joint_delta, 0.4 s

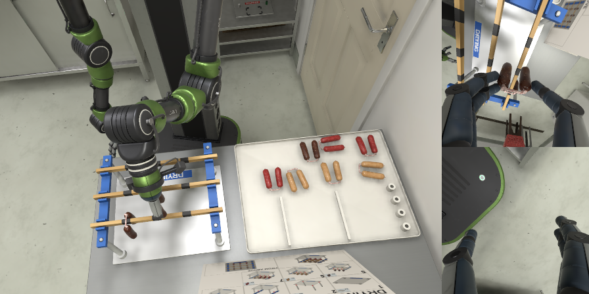R joints 38 -4 29 -2 -54 -2, 146 -272 482, 14 -10 -99, 81 -57 17, 126, tips 0 -75 146, 12 74 147, -12 74 147. L joints -13 22 111 -22 -99 -147, 590 134 1071, 2 -9 -100, 88 48 -2, 51, tips 0 35 145, 12 -35 146, -12 -33 147. Torso joints 677. Base. Camera 845 383 1820, -48 -13 -87, -16 98 -6

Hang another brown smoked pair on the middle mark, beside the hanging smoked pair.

Rt500500500i500500500m500500500 L495504459521547500497t500499500i500503500m500500500 B500500500
